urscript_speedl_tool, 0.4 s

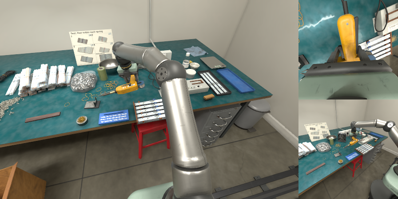R -107 492 667, 19 98 11, 98 -18 -7, 57. Base. Camera 640, 0 70 72, 100 0 0

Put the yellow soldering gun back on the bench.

speedl(in_tool([-0.044, -0.204, 0.142, 0.52, -0.31, 0.24]), a=5)
rq_move(147)
set_base([0.000, 0.000, 0.000])
